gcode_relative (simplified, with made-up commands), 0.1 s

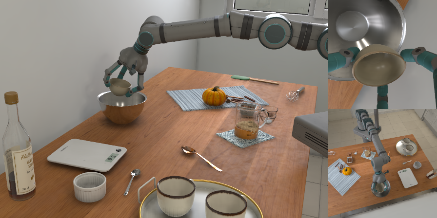R 645 680 150, 41 34 -85, 65 54 53, 79, tips 0 -54 179, 40 24 179, -40 24 178. Camera -813 1119 636, 85 -37 -36, -39 -92 3

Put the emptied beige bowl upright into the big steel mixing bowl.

G91 G1 X2.4 Y1.8 Z-15.2 A0.0 B0.0 C0.0 S64.1
